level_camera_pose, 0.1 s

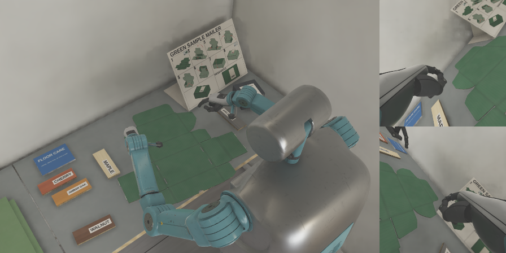R 112 1238 1163, -16 98 13, -78 -21 59, 0, tips 33 78 95, 29 110 122, 5 40 64. L -217 1238 979, -8 98 19, 39 20 -90, 0, tips 33 -78 95, 29 -110 121, 5 -40 64. Base. Camera 2181, 1 75 66, 100 -1 0
R528809541484598513422479559000t500500500i500500500m500500500 L446809495492598519539520410000t500500500i500500500m500500500 B500500500

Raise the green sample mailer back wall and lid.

R528810541 L446810495492598519539520410000
